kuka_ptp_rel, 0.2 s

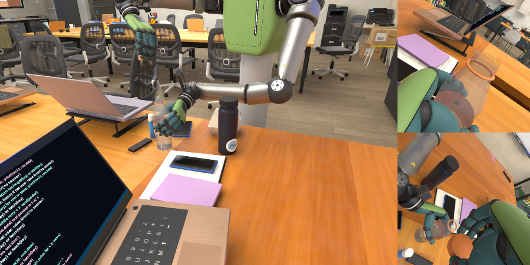R joints 95 43 -93 94 118 -60 -59, 543 -100 323, 18 2 -98, -17 98 -1, 30, tips 15 23 124, 21 68 126, 4 68 125, -12 63 122, -28 64 109. L joints 36 12 -77 86 -34 -86 166, 588 -3 104, 83 -35 -43, -40 -92 -2, 43, tips 16 -19 124, 21 -81 125, 4 -74 127, -12 -82 122, -27 -86 109. Camera 1053 717 489, -61 -65 -45, -72 69 -2

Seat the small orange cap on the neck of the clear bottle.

R: PTP_REL {A1 -1.39, A2 -5.11, A3 0.14, A4 -4.23, A5 0.02, A6 -0.36, A7 1.27}
R: GRIP(15.2)
L: GRIP(65.8)
L: SET_thumb({thumb_x -0.5, thumb_y 12.2, thumb_z 0.0})
L: SET_index({index_x 0.0, index_y -10.1, index_z -0.1})
L: SET_middle({middle_x 0.1, middle_y -12.4, middle_z -1.1})
L: SET_ring({ring_x 0.0, ring_y -9.4, ring_z 0.0})
L: SET_little({little_x -0.1, little_y -6.2, little_z -2.0})
